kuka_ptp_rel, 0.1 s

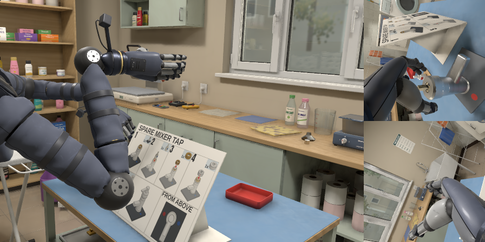R joints 46 16 -21 142 -3 -96 127, 523 -142 504, 79 60 10, 61 -78 -17, 96, tips 15 -12 123, 21 106 124, 4 106 125, -13 107 122, -28 104 102. L joints 64 61 -70 107 93 -47 -64, 545 197 163, 48 -2 -88, 4 100 0, 77, tips 14 -1 124, 24 -93 125, 6 -93 126, -10 -40 66, -22 -39 60. Torso joints 736. Base. Camera 65 -1023 527, 50 84 -21, 86 -50 3

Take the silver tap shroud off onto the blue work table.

R: PTP_REL {A1 0.19, A2 -0.05, A3 0.01, A4 -0.10, A5 0.07, A6 -0.10, A7 -0.03}
L: PTP_REL {A1 -0.04, A2 -0.43, A3 -0.56, A4 -0.93, A5 0.24, A6 0.50, A7 -0.77}
L: GRIP(76.7)
SET_torso({t1 -0.9})
